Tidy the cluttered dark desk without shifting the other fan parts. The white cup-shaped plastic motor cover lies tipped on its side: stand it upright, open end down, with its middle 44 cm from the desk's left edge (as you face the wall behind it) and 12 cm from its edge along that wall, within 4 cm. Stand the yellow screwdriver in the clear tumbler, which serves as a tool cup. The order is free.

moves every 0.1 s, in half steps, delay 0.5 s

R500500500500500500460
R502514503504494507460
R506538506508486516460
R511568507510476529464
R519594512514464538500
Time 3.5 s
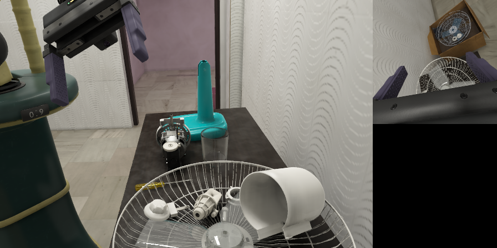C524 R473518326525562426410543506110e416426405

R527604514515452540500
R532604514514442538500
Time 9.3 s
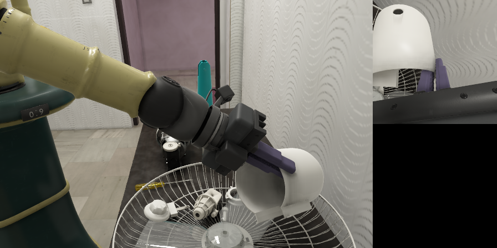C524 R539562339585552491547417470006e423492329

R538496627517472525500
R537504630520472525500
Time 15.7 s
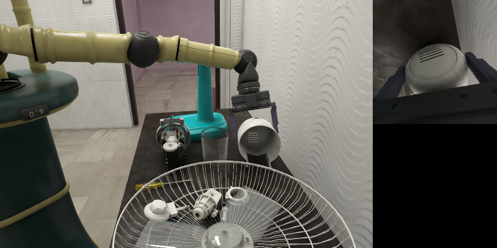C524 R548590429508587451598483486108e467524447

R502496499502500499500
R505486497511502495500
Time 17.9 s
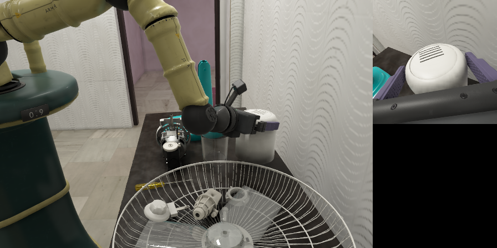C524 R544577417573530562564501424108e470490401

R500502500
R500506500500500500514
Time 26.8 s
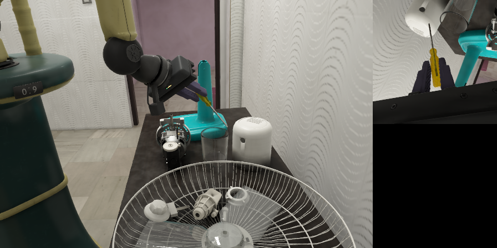C524 R508552411563556554423547543016e453444392

hold
hold
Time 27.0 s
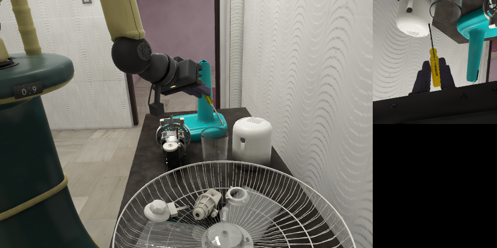C524 R510551413560555558423522559016e453445389

R503524505
R506552510
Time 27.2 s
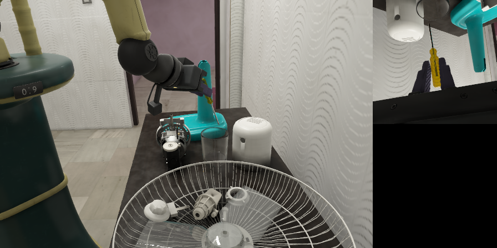C524 R511552413558555561425505566016e454446387

R510570513e537562503
R510576513e538568505
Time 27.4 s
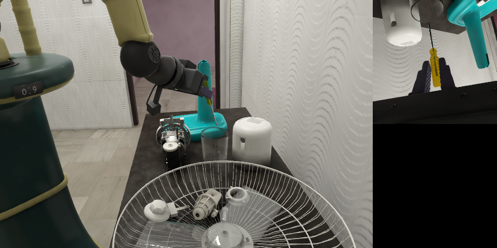C524 R511553414557555562427500568016e454447387

R510574513e534568503
R510566513
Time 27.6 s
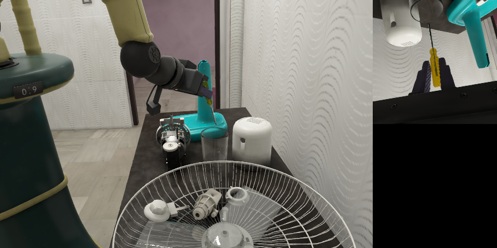C524 R511553414557554562427500568016e455448387

R509550511
R508532509
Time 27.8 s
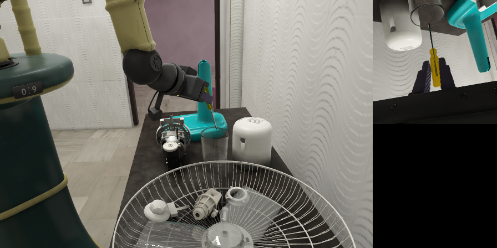C524 R512560415557554562426500568016e459455387

R503516505
hold
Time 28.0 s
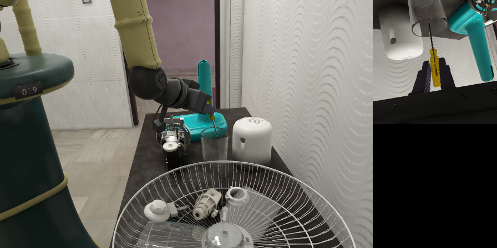C524 R513569416557554562426500568016e463463387

hold
R500500500500500500526
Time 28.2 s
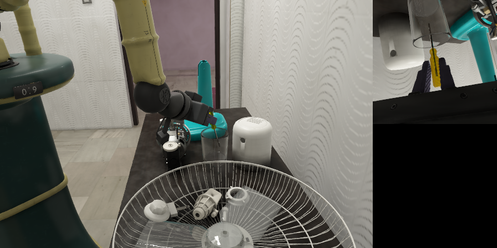C524 R514576418557554562426500568016e465468387

hold
R500500500
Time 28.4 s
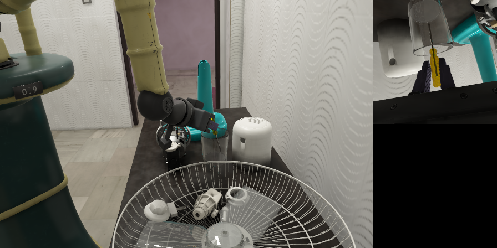C524 R515579419557555562426500568016e466470388

hold
R493490493
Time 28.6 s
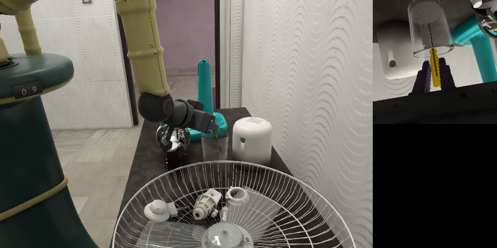C524 R515579419557554562427500568016e466470388

R484474482
R472456470
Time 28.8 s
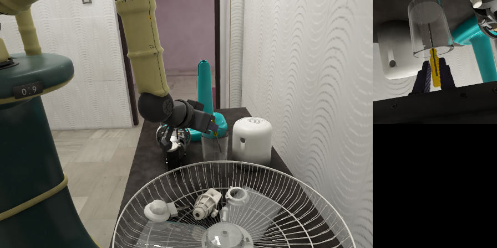C524 R515579419557554562427500568035e466470388

R463442462
R463442462
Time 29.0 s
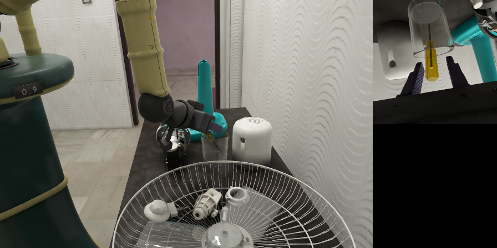C524 R515579419557554562427500568042e466470388

R471454468
R483472480
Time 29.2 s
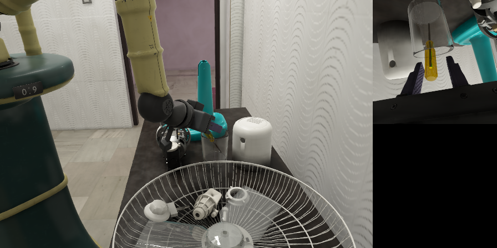C524 R514577418557554562427500568042e465468387

R493488493
R497496499
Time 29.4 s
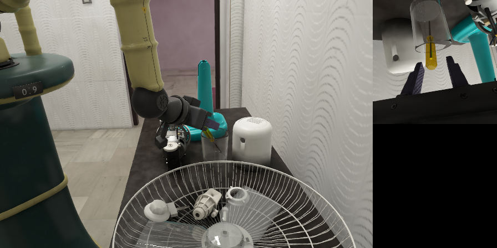C524 R510572414557554561427500568042e461462384

hold
hold
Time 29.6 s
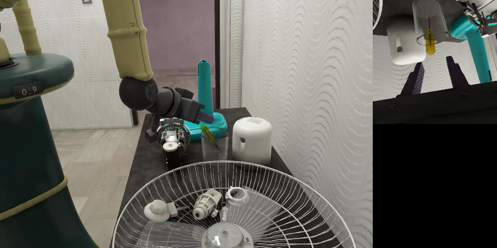C524 R507566410557554561427500568042e458457382

hold
hold
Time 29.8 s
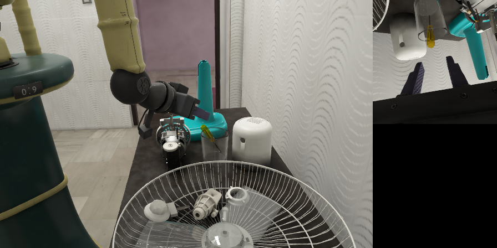C524 R505563408557554561427500568042e457455382

R500500500
hold
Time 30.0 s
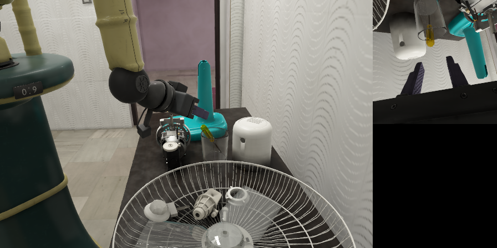C524 R505563408557554562427500568042e457455382

hold
hold
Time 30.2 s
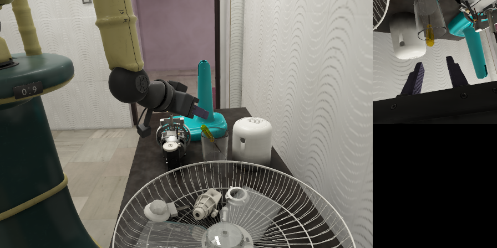C524 R505563408557554562427500568042e457455381

hold
hold
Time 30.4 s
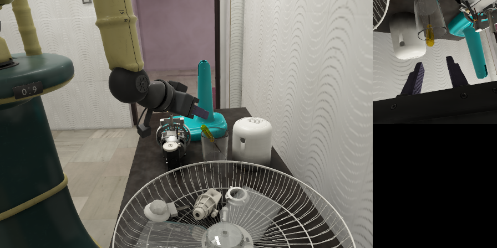C524 R505563408557554562427500568042e457455381

hold
hold
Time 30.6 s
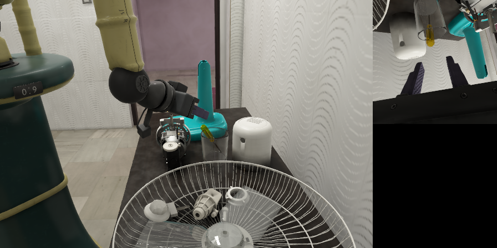C524 R505563408557554562427500568042e457455381

done
